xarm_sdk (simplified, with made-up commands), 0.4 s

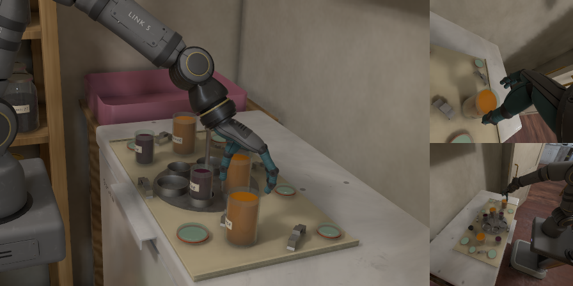R 480 -163 131, 0 -1 -100, 70 -72 1, 73, tips 13 -3 104, 18 82 106, 3 82 105. Base. Camera 71 -927 562, 38 84 -39, 92 -39 5
arm.set_servo_cartesian([479.6, -162.5, 131.3, 179.6, 0.2, 44.1])
arm.set_gripper_position(772)
arm.move_thumb(12.7, -3.5, 104.5)
arm.move_index(18.2, 82.4, 105.6)
arm.move_middle(3.3, 82.4, 105.3)
base.move(0.0, 0.0, 0.0)

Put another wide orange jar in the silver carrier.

arm.set_servo_cartesian([478.9, -162.0, 91.9, 180.3, -0.1, 44.1])
arm.set_gripper_position(778)
arm.move_thumb(12.8, -3.4, 104.5)
arm.move_index(18.1, 82.6, 105.5)
arm.move_middle(3.6, 82.7, 105.2)
base.move(0.0, -0.1, 0.0)
